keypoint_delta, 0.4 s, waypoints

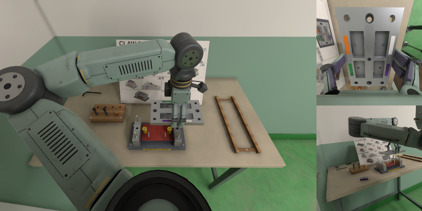R 67 417 327, 0 100 0, -1 0 -100, 110. Base. Head 0 49. Camera 543, 0 76 65, 100 0 0

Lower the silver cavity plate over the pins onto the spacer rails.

R433508468499501487500500511 B500500500
